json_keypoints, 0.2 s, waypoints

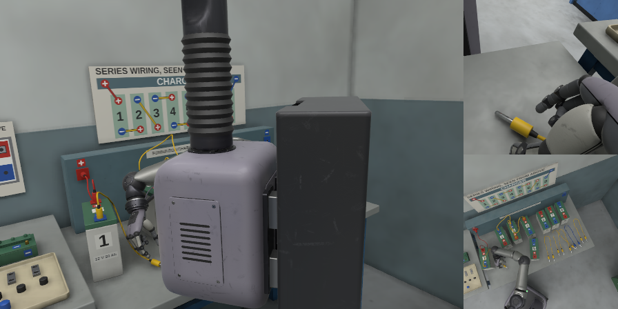R 365 -297 50, -48 -13 -87, 4 99 -16, 27, tips 13 12 105, 12 67 105, 5 36 62, -8 34 56. Base. Camera -119 422 503, 31 -92 -22, -95 -31 -4
{"arm": {"points": [422.4, -281.9, 154.6, 364.2, -320.1, 54.1, 366.1, -273.8, 46.4], "thumb": [12.8, 11.9, 104.5], "index": [12.2, 66.6, 105.1], "middle": [5.5, 36.4, 62.3], "ring": [-8.4, 34.1, 55.7]}, "base": [0.0, 0.0, 0.000]}

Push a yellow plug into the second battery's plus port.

{"arm": {"points": [424.3, -282.2, 147.8, 366.6, -320.7, 47.1, 368.5, -274.4, 39.2], "thumb": [12.9, 11.6, 104.6], "index": [12.9, 67.4, 105.0], "middle": [5.5, 36.4, 61.9], "ring": [-8.5, 33.3, 54.4]}, "base": [0.4, 0.4, 0.000]}
